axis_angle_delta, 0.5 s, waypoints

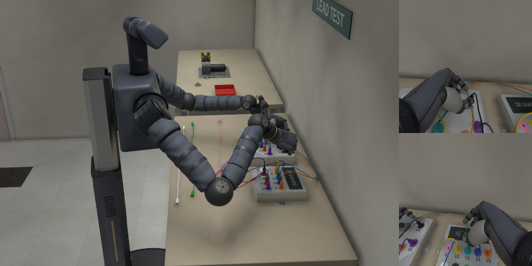R 586 -141 172, 21 52 -83, 93 -36 1, 11, tips 15 29 124, 15 65 125, 6 44 74, -10 40 66, -21 39 60. L 656 73 101, 6 -69 -72, -100 -9 0, 10, tips 15 -29 124, 15 -64 126, 6 -43 71, -10 -40 65, -21 -39 59. Base. Camera -34 -1651 1008, 16 89 -43, 98 -19 -2

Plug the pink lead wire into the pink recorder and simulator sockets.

right position: -5.9 1.7 0.9; rotation: -0.97 0.24 0.07 31.6; thumb: 0.0 0.0 0.0; index: -0.1 0.0 0.0; middle: 0.0 0.0 0.0; ring: 0.0 0.0 0.0; little: 0.0 0.0 0.0
left position: -2.6 14.7 5.4; rotation: 0.99 -0.07 -0.11 30.8; gripper: 1.0; thumb: 0.0 0.0 0.0; index: 0.0 0.0 0.0; middle: 0.0 0.0 0.3; ring: 0.0 0.0 0.2; little: 0.1 0.0 0.0
